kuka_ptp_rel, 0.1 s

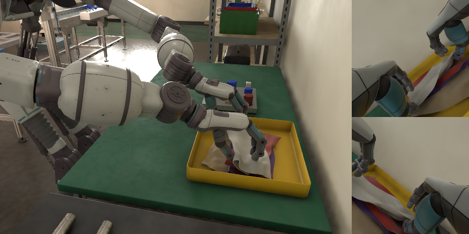R joints 83 60 -78 89 -160 25 -121, 879 -392 860, 42 0 -91, 89 16 42, 30, tips 21 33 153, 30 84 154, 6 83 154. L joints 86 9 -85 83 2 -69 78, 834 -202 858, 42 0 -91, -90 16 -42, 30, tips 22 -33 154, 30 -84 155, 6 -83 155. Torso joints 470. Base. Camera 840 -1034 1303, -20 86 -47, 97 23 0

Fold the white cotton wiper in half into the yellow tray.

R: PTP_REL {A1 -0.29, A2 0.53, A3 0.21, A4 0.75, A5 -0.24, A6 0.18, A7 0.25}
R: GRIP(30.1)
L: PTP_REL {A1 0.09, A2 0.26, A3 0.16, A4 0.62, A5 0.16, A6 -0.38, A7 -0.18}
L: GRIP(29.9)
